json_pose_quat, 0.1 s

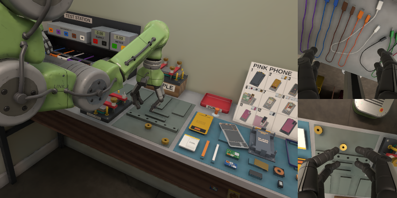R 486 -199 105, 0 0 -100, -30 95 0, 34, tips 18 -25 146, 18 25 146, -18 24 146, -18 -25 146. L 496 480 146, 0 0 -100, 50 -87 0, 126, tips 18 74 147, 18 -74 147, -18 -74 147, -18 74 147. Base. Camera -122 -545 498, 77 43 -46, 54 -84 11
{"right": {"position": [0.486, -0.199, 0.105], "rotation": [0.001, -0.154, 0.988, 0.002], "gripper": 0.034, "thumb": [0.018, -0.025, 0.146], "index": [0.018, 0.025, 0.146], "middle": [-0.018, 0.024, 0.146], "ring": [-0.018, -0.025, 0.146]}, "left": {"position": [0.496, 0.480, 0.146], "rotation": [0.001, 0.966, 0.257, -0.001], "gripper": 0.126, "thumb": [0.018, 0.074, 0.147], "index": [0.018, -0.074, 0.147], "middle": [-0.018, -0.074, 0.147], "ring": [-0.018, 0.074, 0.147]}, "base": [0.000, 0.000, 0.000]}

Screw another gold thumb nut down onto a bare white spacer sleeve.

{"right": {"position": [0.478, -0.245, 0.077], "rotation": [0.000, -0.363, 0.932, -0.002]}, "left": {"position": [0.496, 0.480, 0.145], "rotation": [0.000, 0.966, 0.257, 0.000]}}
